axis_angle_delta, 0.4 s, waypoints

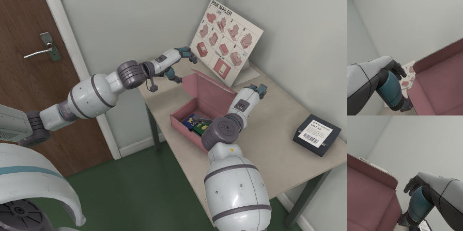R 768 -151 209, 66 11 -74, 75 -3 67, 72, tips 19 12 153, 30 104 154, 6 104 154. L 782 157 210, 66 -15 -74, -75 3 -67, 73, tips 18 -12 153, 30 -104 155, 6 -105 154. Base. Camera 150 -449 864, 46 52 -72, 69 -72 -7

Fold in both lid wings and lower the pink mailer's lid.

right position: -0.6 2.7 -0.1; rotation: 0.16 0.00 -0.99 1.4; gripper: 7.1; thumb: 0.4 0.2 0.0; index: 0.0 -0.2 0.0; middle: 0.0 -0.2 0.0
left position: -1.0 -2.8 -0.1; rotation: -0.45 0.17 -0.88 0.9; gripper: 7.1; thumb: 0.6 -0.1 0.1; index: 0.0 0.2 0.0; middle: 0.0 0.2 0.0
base: -0.1 0.0 0.0
